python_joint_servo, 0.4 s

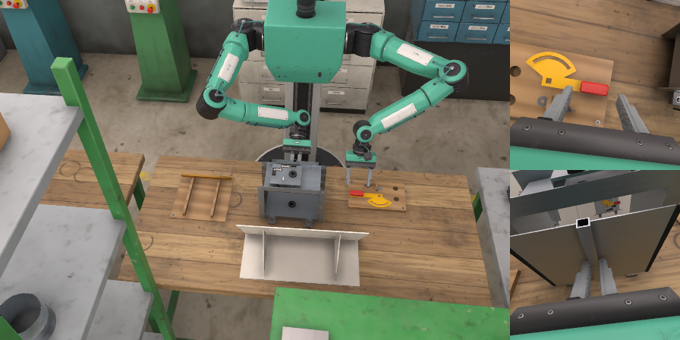R joints 86 13 -117 118 -164 96 120, 551 0 102, 87 -1 -49, -1 -100 0, 14. L joints 99 51 -123 120 -126 58 82, 566 249 74, 42 0 -91, 0 -100 0, 68. Torso joints 683. Base. Camera 1870 55 1579, -66 -11 -75, -12 99 -4
right.servo_j([1.495, 0.231, -2.050, 2.063, -2.855, 1.668, 2.087])
right.gripper.move(0.014)
left.servo_j([1.736, 0.889, -2.149, 2.086, -2.196, 1.019, 1.435])
left.gripper.move(0.068)
torso.move(0.683)
base.move(0.000, 0.000, 0.000)

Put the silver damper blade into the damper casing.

right.servo_j([1.544, 0.230, -2.107, 2.061, -2.864, 1.596, 2.110])
right.gripper.move(0.000)
left.servo_j([1.734, 0.888, -2.150, 2.086, -2.198, 1.018, 1.436])
torso.move(0.684)
